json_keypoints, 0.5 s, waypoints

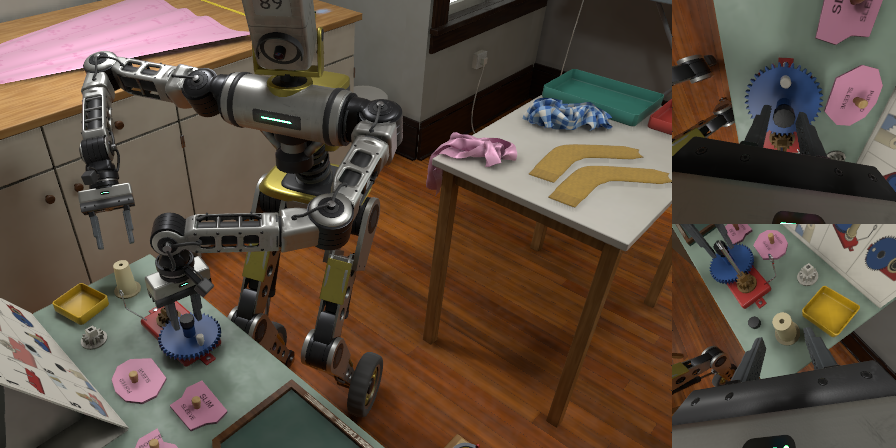R 387 -274 110, 50 46 -74, 68 -74 0, 54. L 502 -16 75, 0 0 -100, 85 -53 0, 36. Base. Camera 1176 589 931, -74 -31 -59, -39 92 0
{"right": {"points": [327.5, -328.4, 198.1, 362.1, -246.2, 109.6, 412.2, -300.9, 109.5]}, "left": {"points": [501.7, -15.5, 195.3, 525.8, -30.4, 75.4, 478.5, -0.7, 75.2]}, "base": [0.0, 0.0, 0.000]}

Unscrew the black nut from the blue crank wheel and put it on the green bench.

{"right": {"points": [327.9, -328.5, 198.4, 362.1, -246.2, 110.0, 412.3, -300.8, 109.7]}, "left": {"points": [502.9, -15.0, 195.0, 500.3, -43.1, 75.1, 505.6, 12.6, 74.9]}}
